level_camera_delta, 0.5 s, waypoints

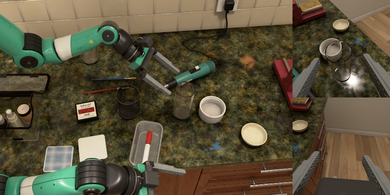R 89 785 274, 84 54 7, 9 0 -100, 80. L 77 807 630, 77 57 -28, -35 0 -94, 80. Base. Camera 1896, 0 82 57, 100 0 0

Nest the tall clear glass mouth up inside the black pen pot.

R500500500 L556561486500500500500 B500500500
